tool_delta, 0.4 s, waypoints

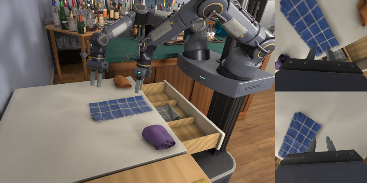R -198 427 819, -10 95 -30, -83 9 55, 34. L 22 428 784, -13 99 -6, 30 10 95, 34. Base. Camera 1301, 2 49 87, 100 -4 0

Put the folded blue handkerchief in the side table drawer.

R483486498503493470500 L495454505492501532500 B500500500
